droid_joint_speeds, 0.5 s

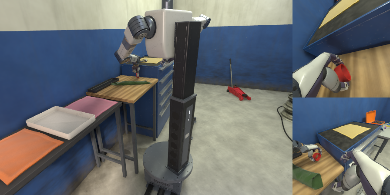R joints -16 100 -48 141 -36 -50 173, 344 -312 1016, 39 51 -77, 80 -60 1, 77, tips 15 1 125, 23 93 126, 6 92 125, -10 40 66, -22 39 60. L joints 55 -8 -82 52 36 -45 31, 579 -185 890, 0 0 -100, -78 63 0, 52, tips 15 -12 124, 24 -79 125, 6 -79 125, -10 -43 56, -22 -42 51. Torso joints 849. Base. Camera -636 848 1343, 66 -63 -41, -70 -72 -3

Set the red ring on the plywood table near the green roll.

[0.00, 0.00, 0.00, 0.00, 0.00, 0.00, 0.00, 0.21, 0.000, 0.000, 0.000, 0.000, 0.000, 0.000, 0.000, 0.000, 0.000, 0.000, 0.000, 0.000, 0.000, 0.000, 0.000, 0.01, -0.03, -0.10, -0.11, 0.05, 0.11, 0.03, 0.61, 0.000, 0.000, 0.000, 0.000, 0.000, 0.000, 0.000, 0.000, 0.000, 0.000, 0.000, 0.000, 0.000, 0.000, 0.000, 0.000, 0.000, 0.000, 0.000]
